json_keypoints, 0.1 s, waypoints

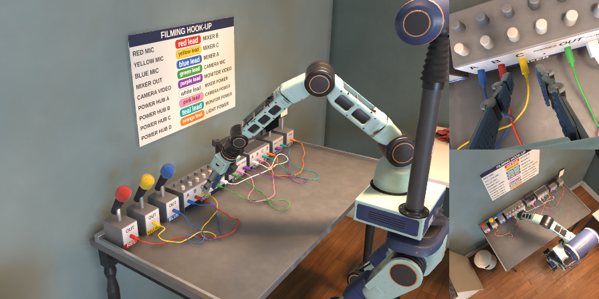R 653 242 81, 51 0 -86, 0 -100 0, 40. Base. Camera -370 1453 899, 57 -73 -39, -79 -61 -3
{"arm": {"points": [591.7, 242.0, 184.7, 652.8, 272.3, 81.5, 652.9, 212.5, 81.4]}, "base": [0.0, 0.0, 0.000]}

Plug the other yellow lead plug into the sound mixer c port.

{"arm": {"points": [545.3, 245.1, 214.3, 605.5, 275.0, 110.5, 605.4, 215.3, 110.4]}, "base": [0.4, 0.1, 0.000]}
